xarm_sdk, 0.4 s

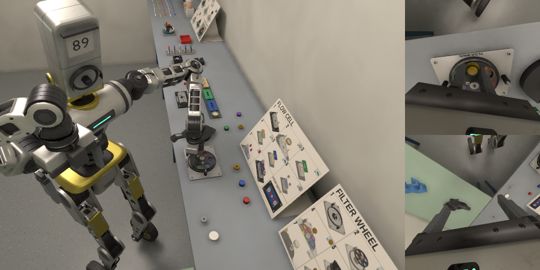R 327 -236 1313, 0 0 -100, 0 100 0, 110. L 289 286 883, 0 0 -100, -42 91 0, 30. Base. Camera 769 -427 1833, -38 62 -68, 84 55 3
right.set_servo_cartesian([327.1, -236.1, 1312.7, 179.9, -0.1, -180.0])
right.set_gripper_position(850)
left.set_servo_cartesian([289.0, 286.3, 882.7, 179.9, -0.2, -155.5])
left.set_gripper_position(230)
base.move(0.0, 0.0, 0.0)

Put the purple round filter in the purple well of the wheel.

right.set_servo_cartesian([327.1, -236.1, 1312.8, 179.9, -0.1, -180.0])
left.set_servo_cartesian([289.2, 293.2, 913.3, 179.8, 0.2, -154.9])
left.set_gripper_position(312)
